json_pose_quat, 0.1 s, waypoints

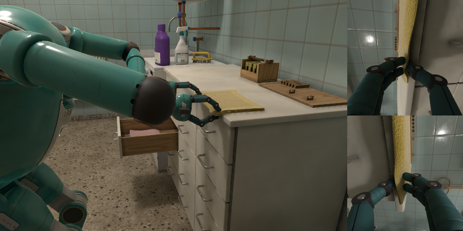R 607 -90 869, 99 1 -13, 13 0 99, 11, tips 0 -26 146, 12 3 147, -12 2 145. L 602 102 869, 99 1 -15, -15 0 -99, 0, tips 0 10 146, 12 -6 148, -12 -8 148. Base. Camera 303 -841 1133, 20 92 -34, 98 -22 -1
{"right": {"position": [0.607, -0.090, 0.869], "rotation": [0.465, 0.529, 0.534, 0.467], "gripper": 0.011, "thumb": [0.000, -0.026, 0.146], "index": [0.012, 0.003, 0.147], "middle": [-0.012, 0.002, 0.145]}, "left": {"position": [0.602, 0.102, 0.869], "rotation": [0.462, -0.538, 0.535, -0.460], "gripper": 0.000, "thumb": [0.000, 0.010, 0.146], "index": [0.012, -0.006, 0.148], "middle": [-0.012, -0.008, 0.148]}, "base": [0.000, 0.000, 0.000]}

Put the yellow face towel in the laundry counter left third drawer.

{"right": {"position": [0.601, -0.091, 0.867], "rotation": [0.464, 0.530, 0.537, 0.466], "gripper": 0.000, "thumb": [0.000, -0.007, 0.139], "index": [0.012, -0.012, 0.140], "middle": [-0.012, -0.008, 0.141]}, "left": {"position": [0.600, 0.102, 0.867], "rotation": [0.461, -0.538, 0.535, -0.460], "thumb": [0.000, -0.009, 0.137], "index": [0.012, 0.010, 0.140], "middle": [-0.012, 0.009, 0.140]}}
